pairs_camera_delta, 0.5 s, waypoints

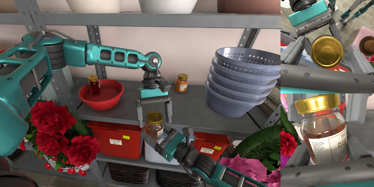R 43 142 502, -71 -39 59, 70 -40 59, 72. L 53 100 457, 9 99 14, -98 11 -14, 94. Camera 1355, 0 -83 -56

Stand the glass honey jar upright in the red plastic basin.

R: position x=+0 y=-1 z=-1 rotation rx=+0.3 ry=+0.1 rz=-0.3 grip=-10 | L: position x=+3 y=+21 z=+11 rotation rx=-11.9 ry=-13.8 rz=-13.6
